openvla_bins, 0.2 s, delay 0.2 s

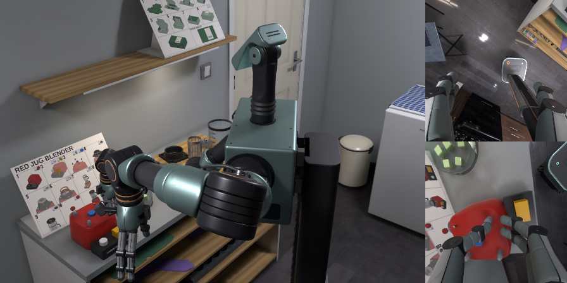R -394 258 1737, -10 80 59, 60 52 -61, 14, tips 0 -16 145, 12 15 146, -12 15 146. L -177 257 1057, 2 89 46, 17 -46 87, 126, tips 0 75 145, 12 -74 147, -12 -74 147. Base. Camera 1158, -2 -89 -46

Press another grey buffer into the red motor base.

129 134 130 128 128 128 28 128 128 128 128 128 128 128 128 128 129 128 128 128 128 128 255 128 128 128 128 128 128 128 128 128 128 128 128
